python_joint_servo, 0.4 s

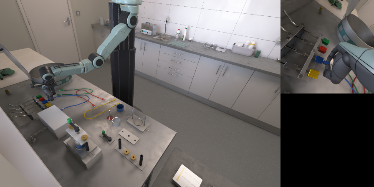R joints 69 43 51 -23 -92 87, 258 -657 38, 23 7 -97, -89 -39 -24, 0, tips 21 43 127, 25 68 130, 8 54 76, -13 52 67. Torso joints 703. Base. Camera 1232 -342 745, -74 32 -59, 35 94 7
arm.servo_j([1.213, 0.757, 0.897, -0.402, -1.603, 1.511])
arm.gripper.move(0.000)
arm.move_thumb(0.021, 0.043, 0.127)
arm.move_index(0.025, 0.068, 0.130)
arm.move_middle(0.008, 0.054, 0.076)
arm.move_ring(-0.013, 0.052, 0.067)
torso.move(0.703)
base.move(0.000, 0.000, 0.000)

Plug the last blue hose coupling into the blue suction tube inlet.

arm.servo_j([1.207, 0.788, 0.835, -0.395, -1.550, 1.500])
arm.move_thumb(0.028, 0.070, 0.110)
arm.move_index(0.031, 0.041, 0.109)
